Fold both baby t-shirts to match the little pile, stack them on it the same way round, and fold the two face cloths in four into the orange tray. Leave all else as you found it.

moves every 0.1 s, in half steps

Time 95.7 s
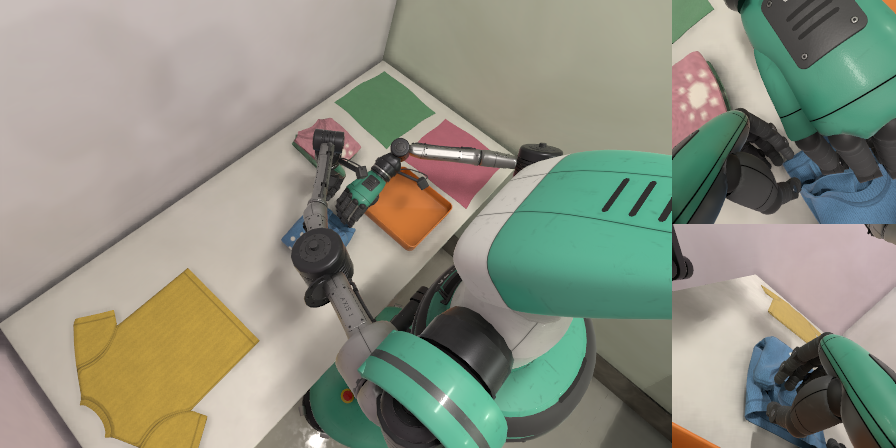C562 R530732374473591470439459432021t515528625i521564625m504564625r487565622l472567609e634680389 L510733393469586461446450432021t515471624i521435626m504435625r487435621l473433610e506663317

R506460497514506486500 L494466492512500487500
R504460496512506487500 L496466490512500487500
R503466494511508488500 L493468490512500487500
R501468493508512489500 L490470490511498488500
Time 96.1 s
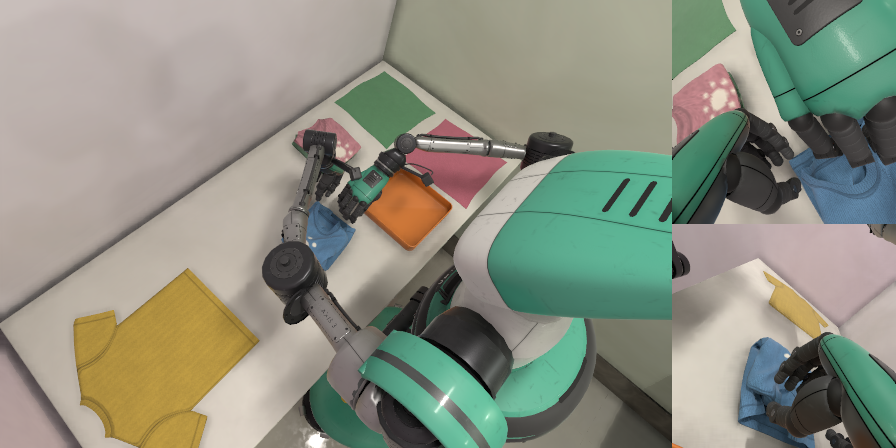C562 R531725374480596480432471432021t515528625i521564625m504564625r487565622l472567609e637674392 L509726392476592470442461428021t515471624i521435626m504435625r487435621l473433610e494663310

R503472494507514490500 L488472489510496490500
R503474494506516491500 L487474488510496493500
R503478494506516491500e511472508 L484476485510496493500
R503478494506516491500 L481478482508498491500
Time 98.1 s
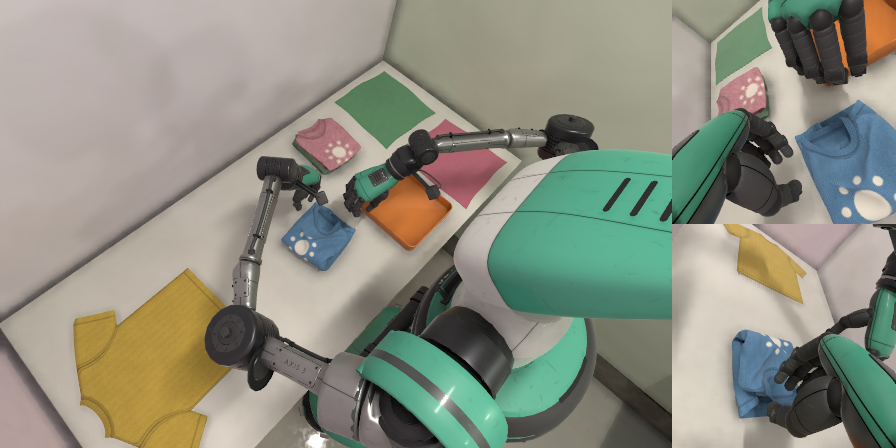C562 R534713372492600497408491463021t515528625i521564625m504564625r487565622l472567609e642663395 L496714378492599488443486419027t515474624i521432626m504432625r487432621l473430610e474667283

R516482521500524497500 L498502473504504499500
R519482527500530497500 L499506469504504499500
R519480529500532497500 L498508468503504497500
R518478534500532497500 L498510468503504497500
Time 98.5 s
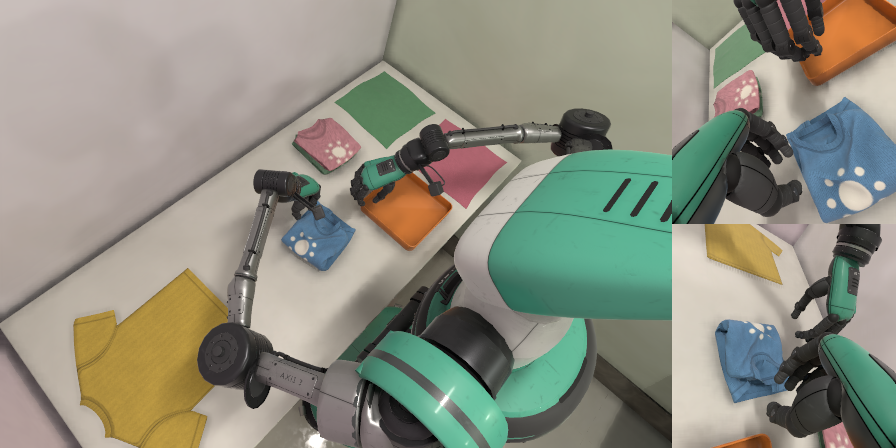C562 R538709378494600498402493483021t515528625i521564625m504564625r487565622l472567609e647657395 L496716372494599492441489420027t515474624i521432626m504432625r487432621l473430610e472668276

R519478535501532496500 L499510469504504496500
R519480535501534496500 L502512472504504496500
R518482536503534497500 L502512474504504496500
R518484539500534497500 L504512476
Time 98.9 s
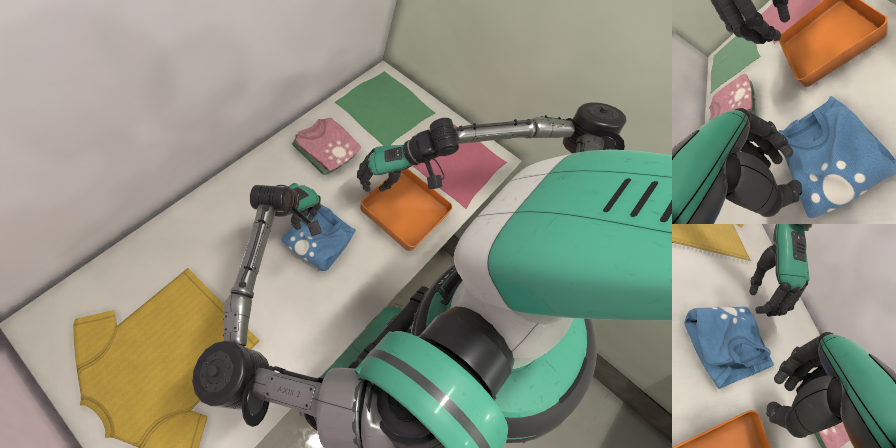C562 R541706386496600500400496507021t515528625i521564625m504564625r487565622l472567609e651652394 L496718366496600495438493422027t515474624i521432626m504432625r487432621l473430610e471670270

R519484541500532497500 L504512479503502497500
R518484542500532497500 L505516480503502497500
R515486542500532497500 L505518483503502497500
R515486545500534497500 L507520484503500497500
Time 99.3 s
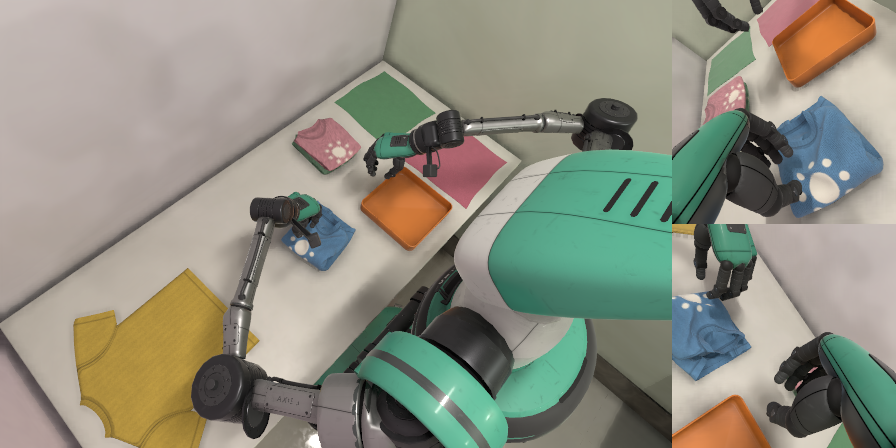C562 R544703394498600500405498530021t515528625i521564625m504564625r487565622l472567609e654648393 L498722362497600497437496422027t515474624i521432626m504432625r487432621l473430610e471672265

R515486548500534497500 L505522486
R514488549500534497500 L505524486503500497500
R512490551500532497500 L505526486
R509490551499530499500 L505526489503500497500
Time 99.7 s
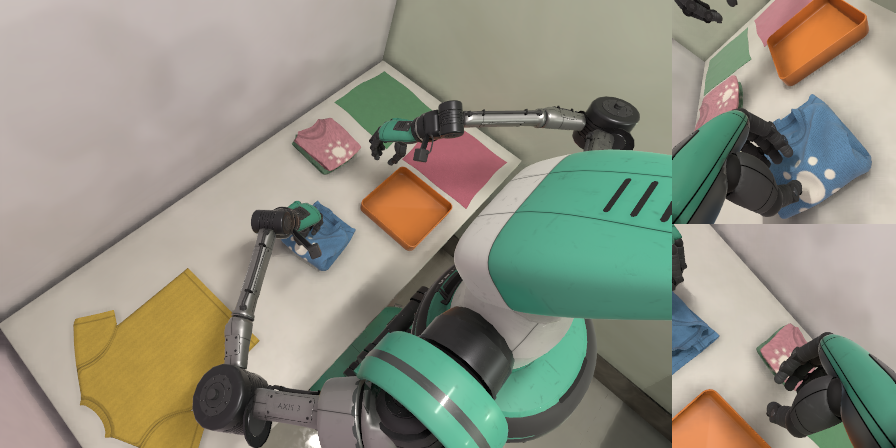C562 R547700405499600500414499551021t515528625i521564625m504564625r487565622l472567609e654647393 L499727360499600499437498422027t515474624i521432626m504432625r487432621l473430610e471674261

R508490544499528499500 L506524491
R506494537501522499500 L504520493501500499500
R505496527501516499500 L503514494
R503498517 L503508497
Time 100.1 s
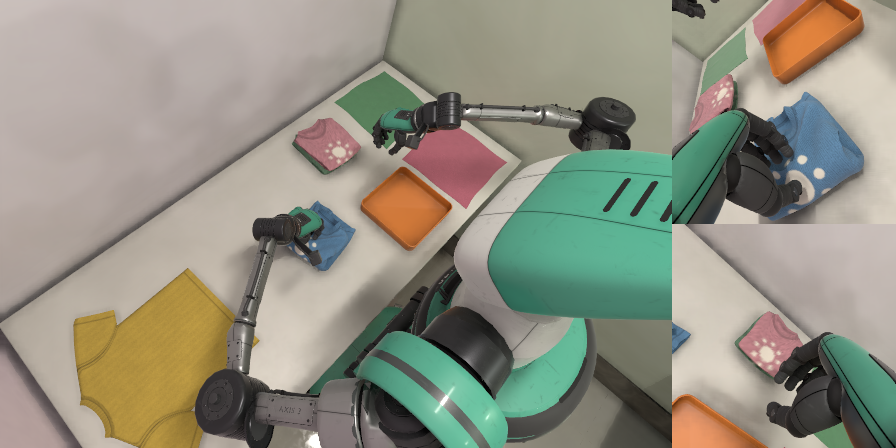C562 R548699412500600500423500563021t515528625i521564625m504564625r487565622l472567609e653648393 L500730359500600500437500422027t515474624i521432626m504432625r487432621l473430610e472676259

R501498504500504500500 L501502499
hold
hold
R500500500 L499504499
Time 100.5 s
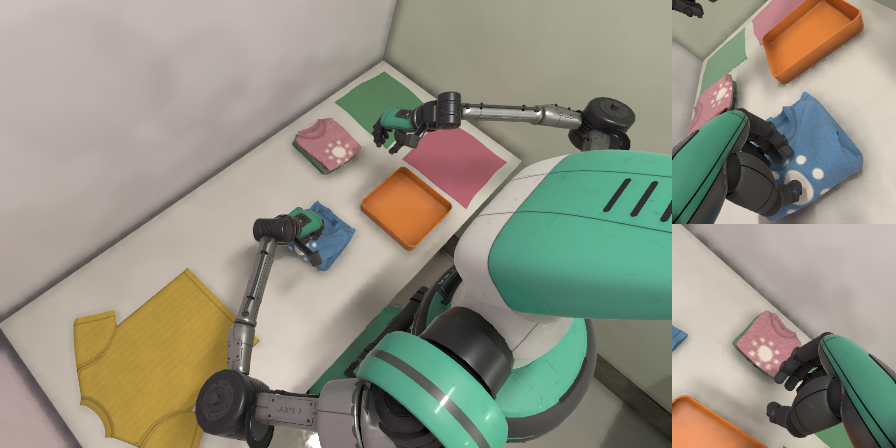C562 R548699412500600500423500564021t515528625i521564625m504564625r487565622l472567609e653648393 L500731359500600500437500422027t515474624i521432626m504432625r487432621l473430610e472676259

L497508497
L496512496
L496516496
L496518496
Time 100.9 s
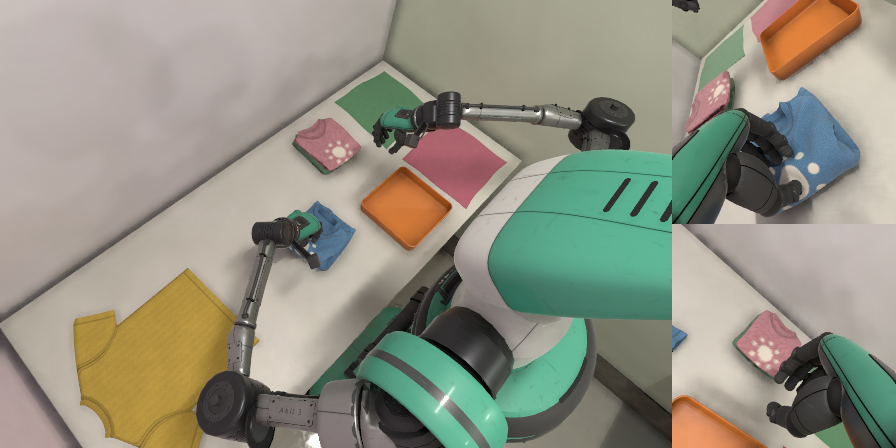C562 R548699412500600500423500564021t515528625i521564625m504564625r487565622l472567609e653648394 L499734358500600500437499422027t515474624i521432626m504432625r487432621l473430610e472676259

L499520499
L500520503
L503518506
L504516507
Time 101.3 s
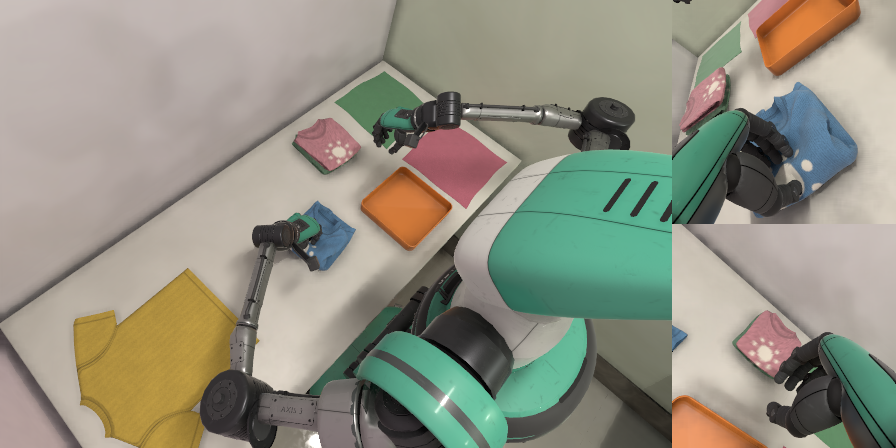C562 R548699412500600500423500564021t515528625i521564625m504564625r487565622l472567609e653648394 L499737358500600499437500422027t515474624i521432626m504432625r487432621l473430610e473678259

L507514507
L507512507
L506508508
hold
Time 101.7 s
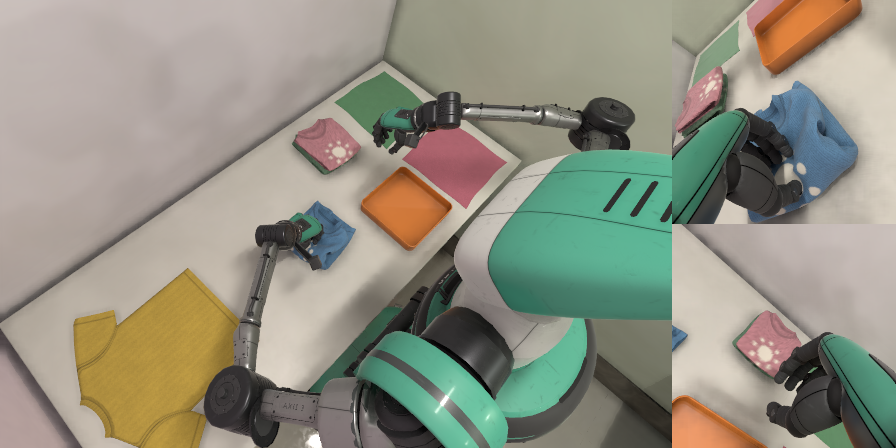C562 R548699412500600500423500564021t515528625i521564625m504564625r487565622l472567609e653648394 L500740360500600499437500422027t515474624i521432625m504432625r487432621l473430610e474679261

hold
hold
L500502500
L500504500
L501506499
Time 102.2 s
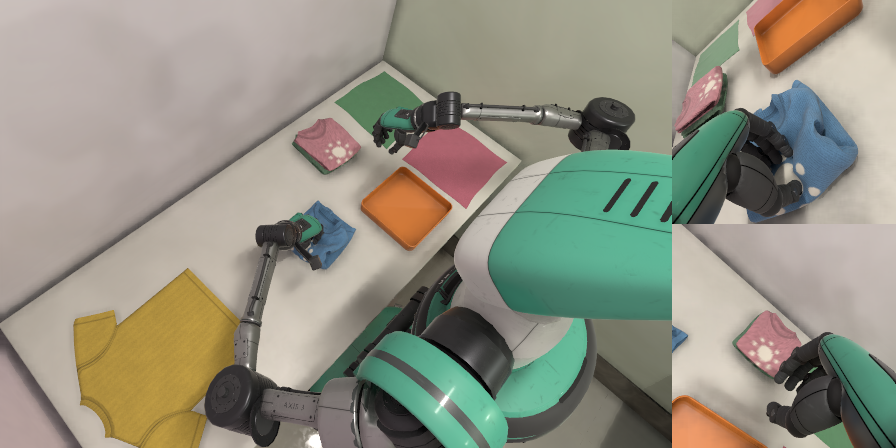C562 R548699412500600500423500564021t515528625i521564625m504564625r487565622l472567609e653648394 L500740360500600500437500422027t515474624i521432625m504432625r487432621l473430610e475679261

L501506499
L500506500
L500504500
L500504500
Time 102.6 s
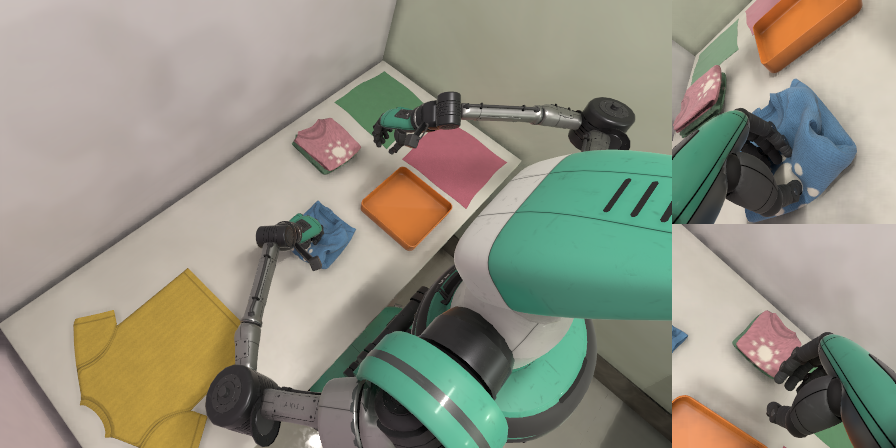C562 R548699412500600500423500564021t515528625i521564625m504564625r487565622l472567609e653648394 L500741360500600500437500422027t515474624i521432625m504432625r487432621l473430610e475680261

L500504500
L500504500
L500504500
L500506500
hold
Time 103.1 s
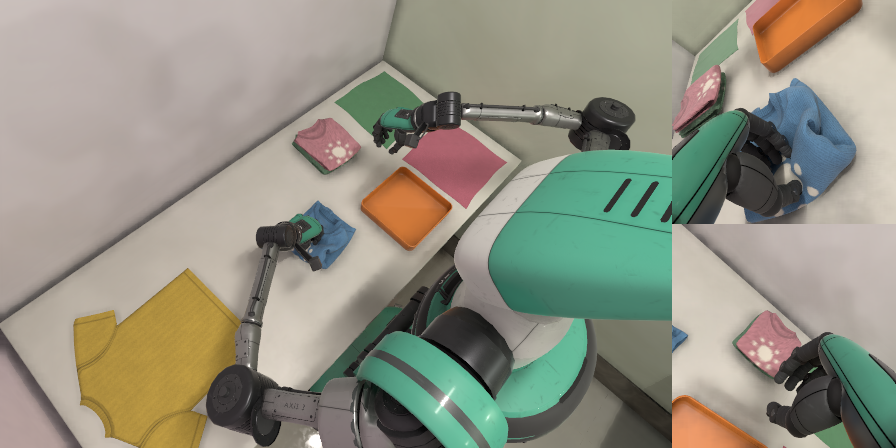C562 R548699412500600500423500564021t515528625i521564625m504564625r487565622l472567609e653648394 L500742360500600500437500422027t515474624i521433625m504432625r487432621l473430610e475680261

L499504499500500500500
Li500498500
hold
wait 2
L500504500t500496500i500503500m500504500r500504500l500505500
